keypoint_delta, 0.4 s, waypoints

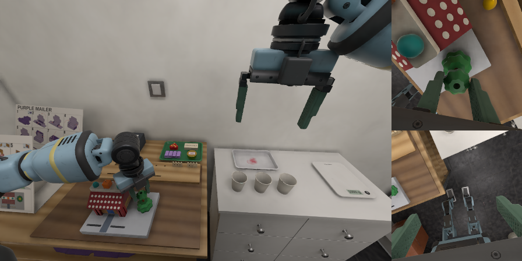R 149 138 258, 0 100 0, 98 0 -21, 110. L -194 468 313, -1 100 0, 75 1 67, 36. Base. Camera 579, 0 54 84, 100 0 0

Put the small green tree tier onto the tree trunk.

R500500500500500500500500500 L497506500498499495508500505 B500500500
